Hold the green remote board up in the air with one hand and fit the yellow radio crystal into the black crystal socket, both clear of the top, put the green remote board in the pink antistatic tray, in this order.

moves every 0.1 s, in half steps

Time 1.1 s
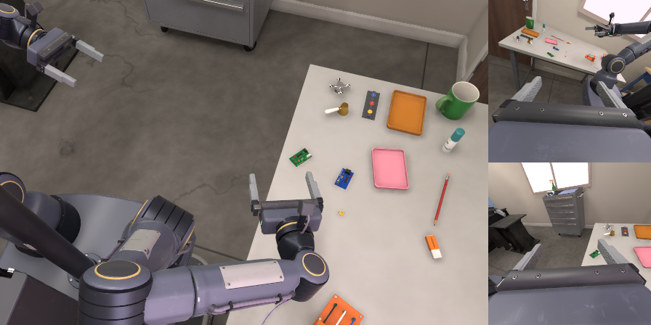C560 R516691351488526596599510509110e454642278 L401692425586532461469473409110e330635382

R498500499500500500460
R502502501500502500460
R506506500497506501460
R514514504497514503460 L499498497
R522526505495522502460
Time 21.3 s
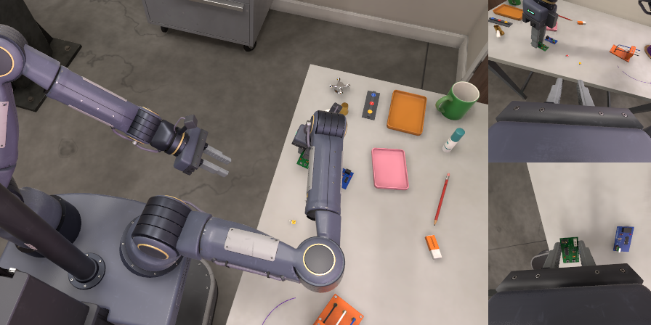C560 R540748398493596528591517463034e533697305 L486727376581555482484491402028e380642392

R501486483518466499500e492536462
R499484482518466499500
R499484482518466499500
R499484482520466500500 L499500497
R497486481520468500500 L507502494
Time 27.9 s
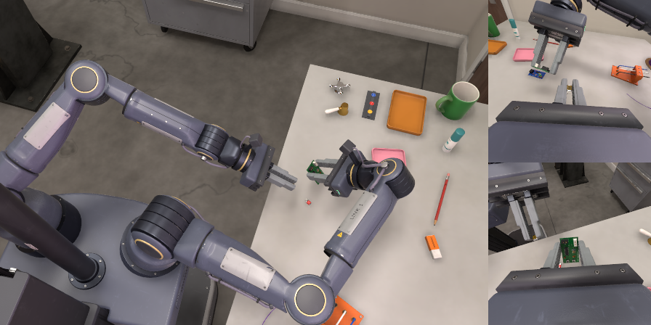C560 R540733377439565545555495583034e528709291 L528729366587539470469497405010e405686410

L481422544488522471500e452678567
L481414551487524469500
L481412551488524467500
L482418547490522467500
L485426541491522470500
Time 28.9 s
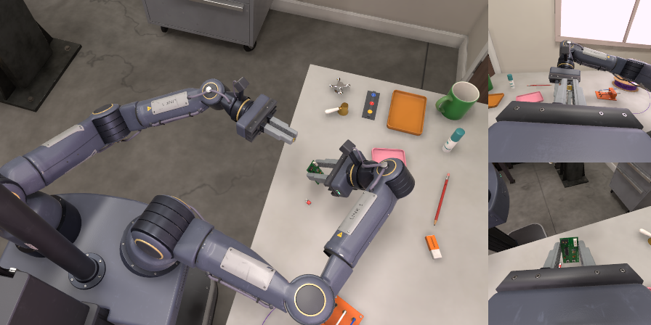C560 R540733377439565545555495583034e528709291 L527705382582498442442501418010e405730411

L545540471
L545540471
L543540470
L538540472
L531540478
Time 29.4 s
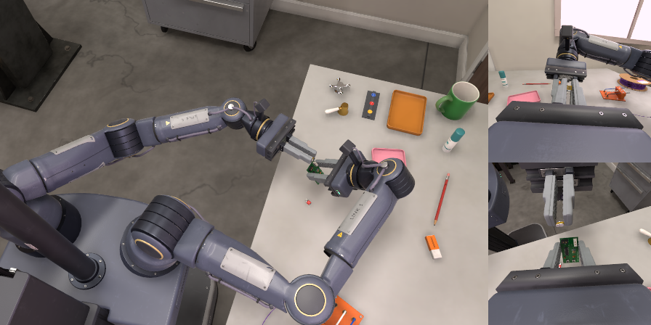C560 R540733377439565545555495583034e528709291 L539716375582498442442501418010e415732401

L521534487e520496478
L512528492500500500500e514490488
L503518497e506492496
L499512497e503498497
hold
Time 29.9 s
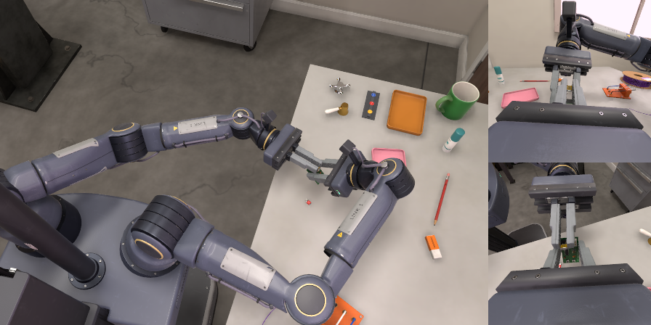C560 R540733377439565545555495583034e528709291 L543722373582498442442501418010e417731398

hold
hold
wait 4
L496500498498504499495
L494502500497506501495
L494506500497506503495
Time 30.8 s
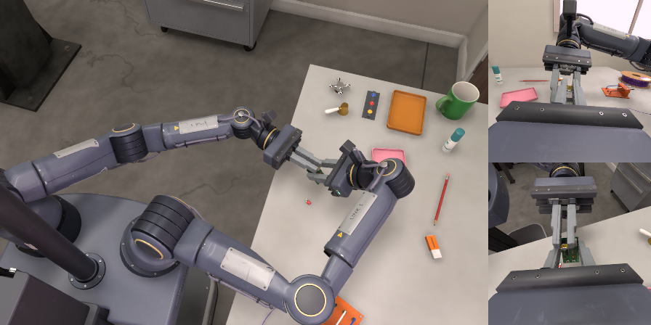C560 R540733377439565545555495583034e528709291 L543723373580498440440500420010e418731397

L493504501497506503500
L493504501
L493502501
L493502501
hold
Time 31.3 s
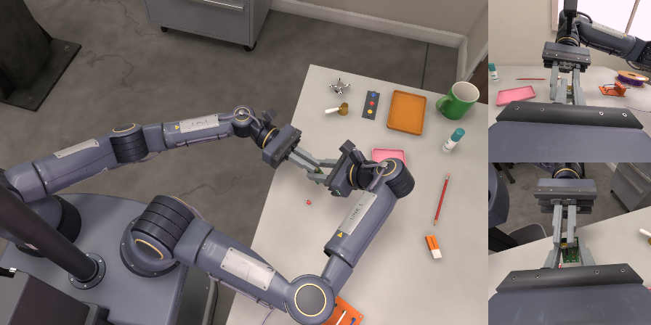C560 R540733377439565545555495583034e528709291 L542724374579498438438498421010e418731397

hold
L496500498
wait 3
L494500500
hold
L493502501
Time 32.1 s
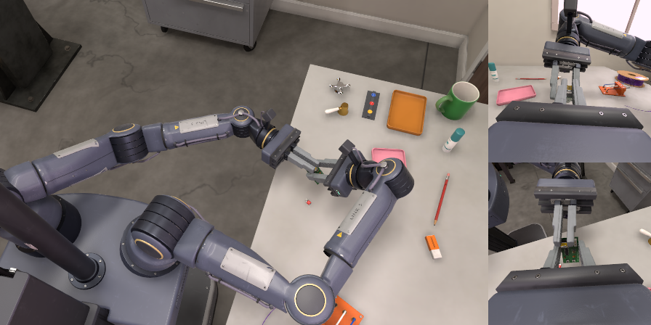C560 R540733378439566545555495583034e528709291 L541725374579498438438498421010e418732397

L492504503
L490506504500500500500e494498508
L490506504
L490506504
L490508504
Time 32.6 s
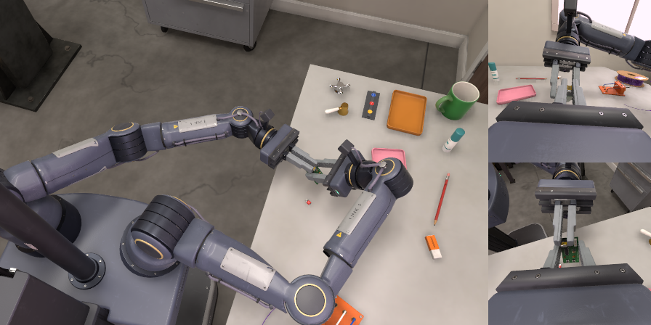C560 R540733378439566544555495583034e528709291 L540726375579497439438498421010e417732398

hold
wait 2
L496500500
L499498497
L502494496
L502494496
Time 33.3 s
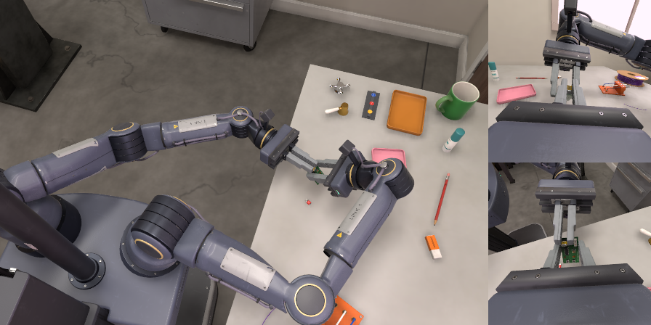C560 R540733377439565545555495583034e528709291 L541726375579498438438498421010e417732398

hold
L499496497
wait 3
L497496497500500500513
hold
hold
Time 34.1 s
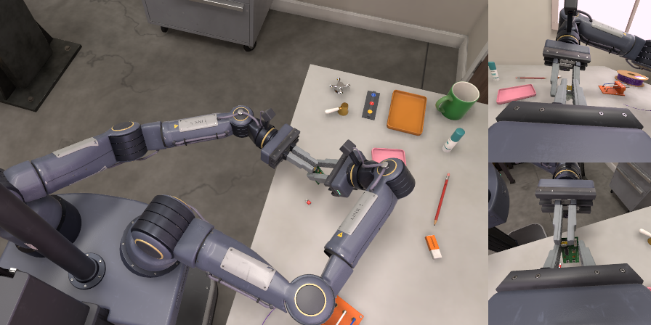C560 R540733377439565545555495583034e528709291 L541725374579498438438498421018e417731398

hold
hold
hold
L493496501
L488490503
L482482507502500501500
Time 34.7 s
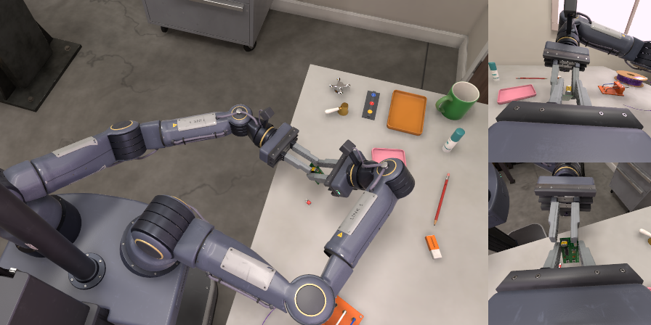C560 R540733377439565545555495583034e528709291 L540724375579498438438498421023e416731399

R498498499501500498500 L476474511503500503500
R506500500500498496500 L466476518507500509500
R516502503497496492500 L459482526513500516500
R534506508493492486500 L454494533519500521500
R549512512491488479500e520454550 L448502537521500526500
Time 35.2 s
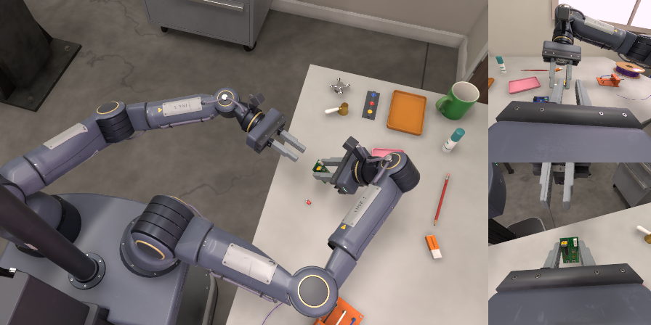C560 R544734378441570541552494585034e530707295 L532720381578512439439498421023e408725410

R565516516490484472500e523450564 L445508538522500531500
R575516518488482467500e523462575 L444508539524502532500
R578518520486482466500e520476580 L450506535522502529500
R579520518486482466500e515480578 L454504531520500524500e479438519
R581518519486482466500 L465502520515500517500
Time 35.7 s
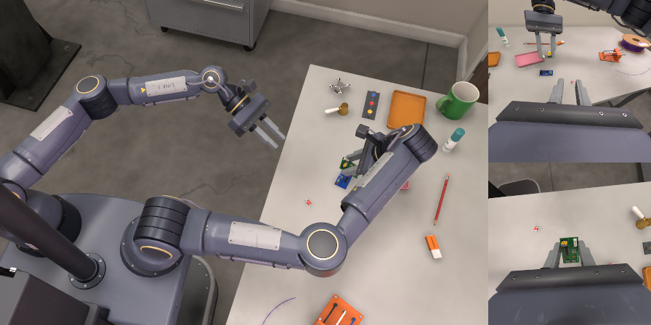C560 R566740384459588523534492594034e535698313 L518723391571544445440499420023e399709418

R582518522486482466500 L477500514509500510500
R580518521486482466500 L490502502504502506500
R581518519486482466500 L496498500
R581516519486482466500
R580518521486482466500
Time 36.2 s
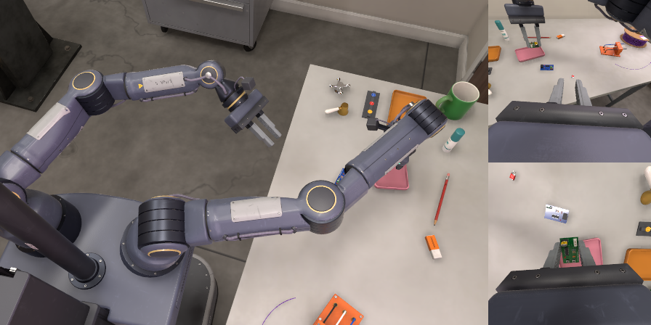C560 R588744389483598507517496599034e536696335 L516723393569548446439498421023e398705419

R570524519487484469500
R555532514490486476500
R536540508494490484500
R518542503498496490500
R504534500
